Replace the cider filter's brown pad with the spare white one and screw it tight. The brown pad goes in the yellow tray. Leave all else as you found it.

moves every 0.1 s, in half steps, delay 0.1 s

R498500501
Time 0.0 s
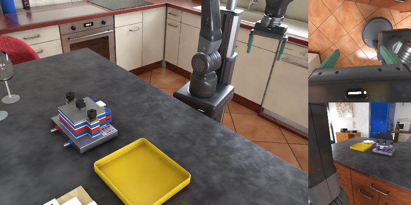C533 R613604508500600500418500557110e565535586

B502504499
B506513496
B512525493
B518536490
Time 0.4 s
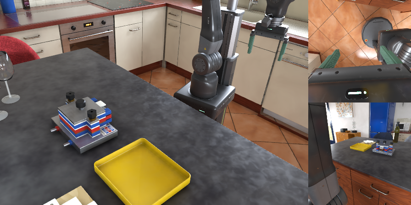C533 R614604505500600500418500558110e566535584

B523545487
B526552485
B527555484
B527554484
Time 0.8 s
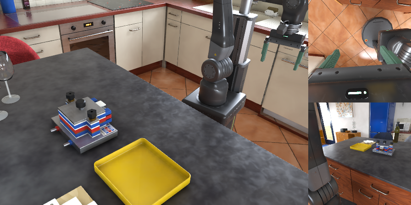C533 R621604483500600500421500561110e576535567

B526550485
B522544487
R496498502 B518536490
B512525493
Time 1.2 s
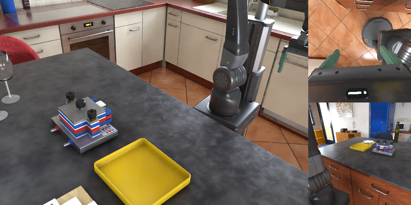C533 R628605460500600500423500564110e587535545

B506513496
hold
hold
hold
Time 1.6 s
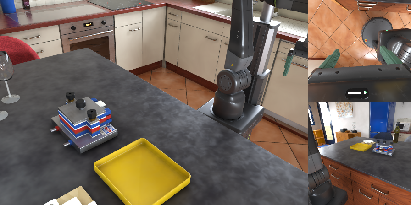C533 R629604455500600500424500565110e590535538

hold
hold
hold
hold
R498494501
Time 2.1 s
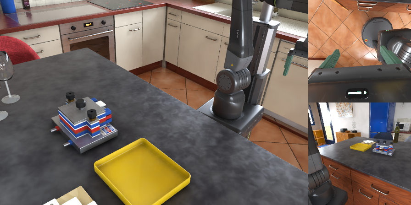C533 R629604455500600500424500565110e590535538

R498482501e500484500
R498468501e500466500
R500456500e500456500
R500450500e500458500
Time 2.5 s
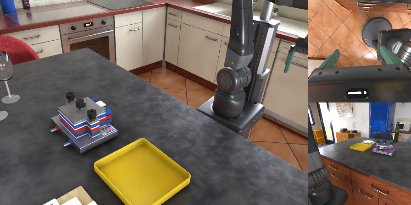C533 R629600455500600500424500565110e590532538

R498450501e500460500
R497458499e500460500
R497460499e500460500
R498462501e500460500
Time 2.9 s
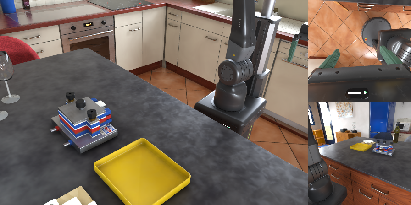C533 R629590455500600500424500565110e590523538

R498462501e500460500
R500464500e502460499
R500476500e501462497
hold
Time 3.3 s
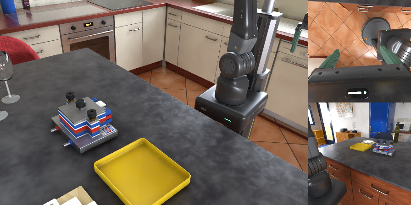C533 R629582455500600500424500565110e590514538

hold
hold
R497496499
hold
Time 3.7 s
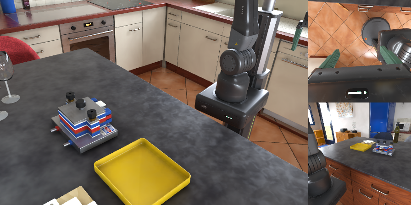C533 R629581455500600500424500565110e590512538

R491500500500504500460
R467504498500514500460
R437510493500526500460
R412514489500538500500
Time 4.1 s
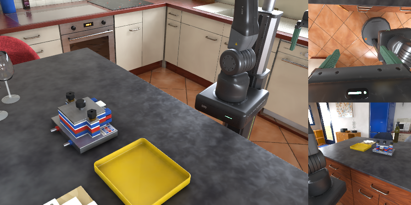C533 R627581455500600500427500568110e590512539

R399516487500544500500
R395516487498546501460
R393518488499546503474
R392518486501548502500
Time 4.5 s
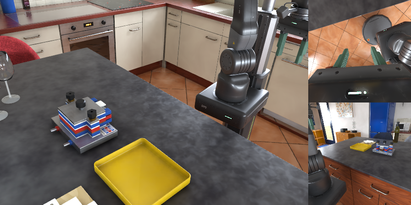C533 R606585453501600500451500587050e591512543

R394518485501548502500
R392518486499546503500
R392518486499546503500
R392518486498548501500
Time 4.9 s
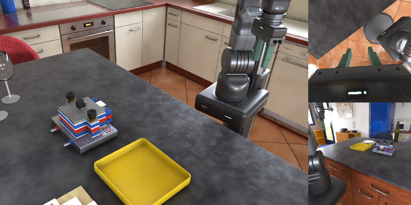C533 R583589450501600500485500599044e595512539

R395518487500548500500
R395516487501546502500
R392518486499546503500
R392518486499548503500
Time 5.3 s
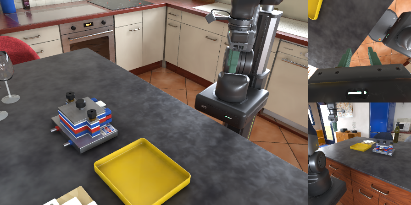C533 R561593447501600500520499598044e595511529

R394518485501548502500
R394518485501546502500
R394518485499546503500
R395516487499546503500
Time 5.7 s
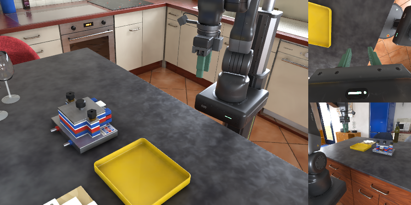C533 R537597445501600500553499585044e589512516

R395516487501546502500
R395518487500548500500
R395518487498548501500
R395518487499546503500
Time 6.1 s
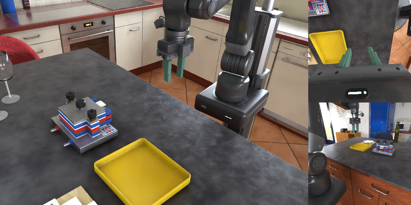C533 R514601442501600500579499561044e577516504

R396516489501546502500
R397516488501546502500
R397518488499546503500
R397518488498546501500
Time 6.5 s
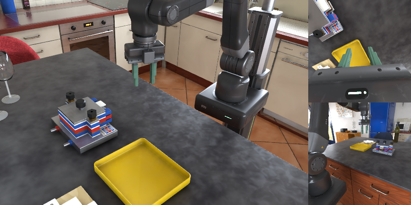C533 R491604439501600500595499530044e562523494

R397516491498546501500
R396516489501546502500
R397518488501546502500
R402522488498546501500
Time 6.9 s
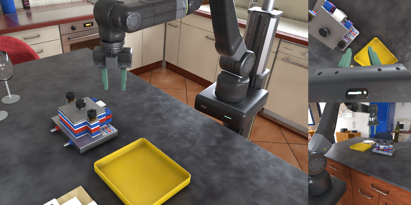C533 R468608437500600500600500495044e546535485

R415526490498540501500
R450536496501522502500
R484538500501508502500
R502520499
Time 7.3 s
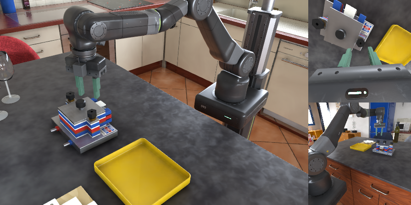C533 R450615435501600500595500468044e532549479

hold
R503500501
hold
R503504501
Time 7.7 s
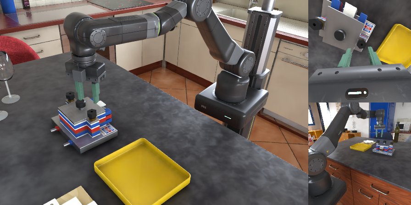C533 R450618434500600500595500468044e531549479

R506524499
R511544499
R511556499500498500500
R509554500
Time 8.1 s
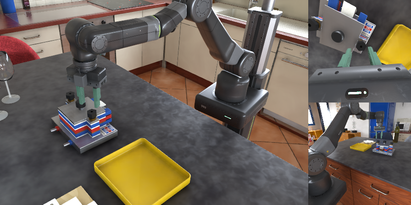C533 R451623434500600500595500468044e531550478

R504542500
R503526501498500501500
R504512503
hold
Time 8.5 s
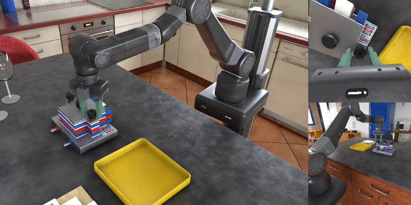C533 R452633434500600500595500469044e531551477

hold
R501498502500500500460
R501498502500500500460
R503498501500500500460
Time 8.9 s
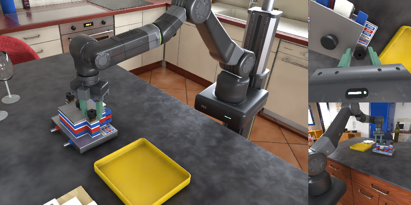C533 R452633434500600500595500469044e531551477

hold
R503498501500500500462
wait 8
R504496503
hold
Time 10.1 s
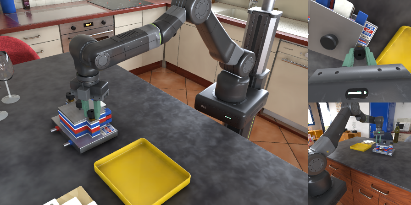C533 R452633434500600500595500469029e531551477

hold
R504496503500454500500
R502496504500406500500
R504496503500386500500
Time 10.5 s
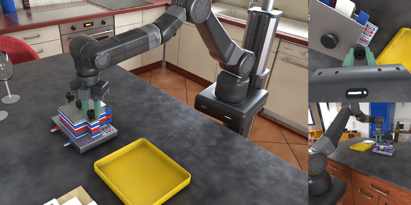C533 R452633434500600500598500481029e531551477

R504496503500386500500
R504496503500386500500
R504496503500386500500
R505494504500384500500
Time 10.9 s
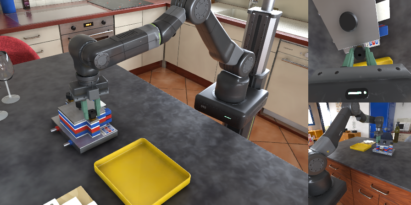C533 R451633434500600500580500560029e531551477

R505494504500384500500
R505494504500386500500
R505494504500386500500
R506494506500386500500
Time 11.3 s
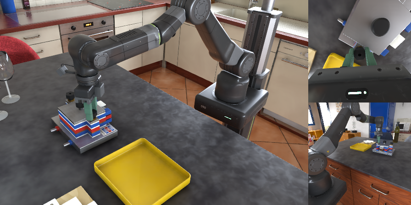C533 R451633434501600500508500600029e530551477

R506494506500386500500
R506494506500386500500
R506494506500386500500
R506494506500386500500
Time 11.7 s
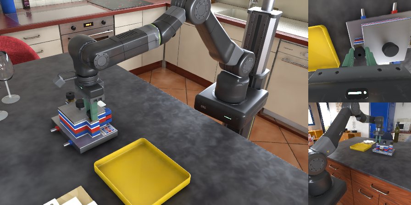C533 R451633434500600500430500572029e531551477

R504492507500384500500
R504492507500384500500
R504492507500386500500
R502492508500386500500
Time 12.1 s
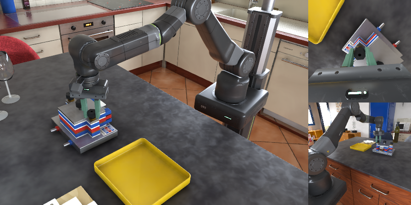C533 R452633434500600500400500495029e531551477

R502492508500386500500
R502492508500386500500
R501492506500386500500
R501492506500386500500
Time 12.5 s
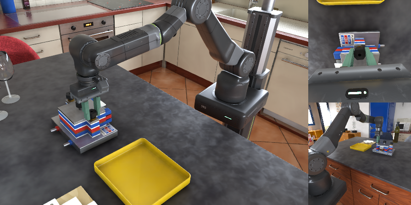C533 R452633434500600500438500422029e531551477

R501492506500386500500
R501490506500386500500
R501490506500394500500
R500490504500432500500
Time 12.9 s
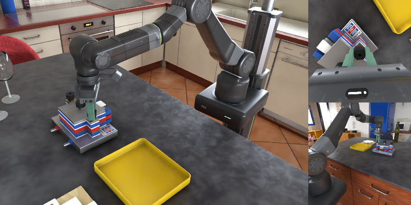C533 R452633434500600500517500401029e531550477

hold
hold
hold
R503498501
hold
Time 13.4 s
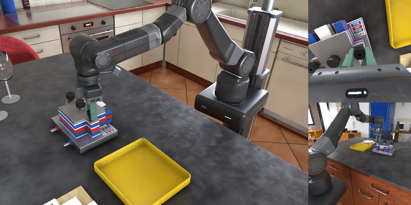C533 R452633434500600500545500411029e531550478

hold
hold
R501498502500500500514
hold
hold
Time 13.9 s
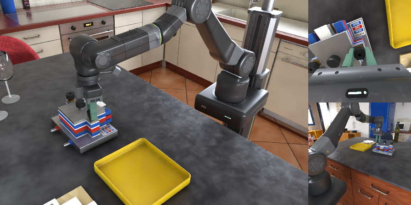C533 R452633434500600500545500411029e531551477

hold
R503498501500518500500
R502494504500562500500
R502492504500600500500
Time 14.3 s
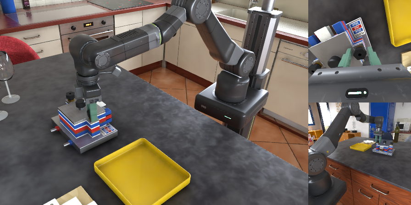C533 R452633434500600500535500406043e531551477

R502494504500614500500
R503498501500616500500
R503498501500616500500
R503498501500616500500
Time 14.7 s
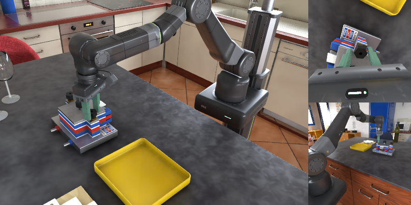C533 R452632434500600500453500412043e531551478

R503498501500616500500
R503498501500616500500
R503498501500616500500
R503500501500616500500
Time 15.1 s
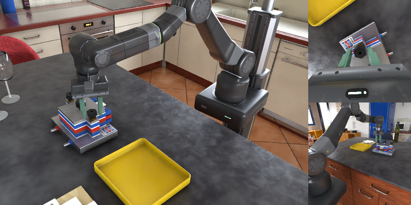C533 R452632434500600500402500479043e531551478

R503500501500616500500
R503498501500616500500
R503498501500616500500
R501498502500616500500
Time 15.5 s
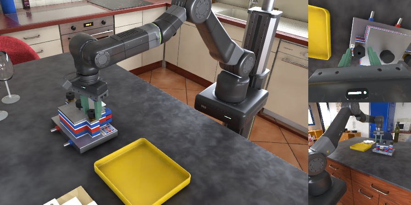C533 R452633434500600500421500562043e531551478

R501500502500616500500
R503498501500618500500
R503498501500618500500
R503498501500616500500
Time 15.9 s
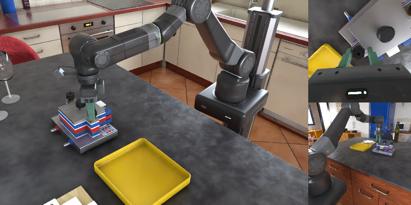C533 R452633434500600500497500600043e531551477

R503500501500616500500
R503498501498616501500
R503498501498616501500
R503498501500616500500
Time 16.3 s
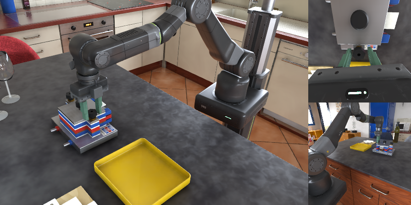C533 R452633434500600500574500567043e531551478

R503500501500616500500
R503500501500598500460
R501498502500554500460
R501498502500516500460
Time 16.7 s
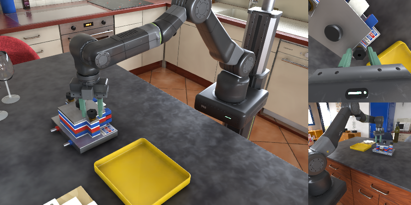C533 R452633434500600500600500497043e531550478

R503498501500502500461
hold
hold
R503498501500480500500
R503498501500436500500
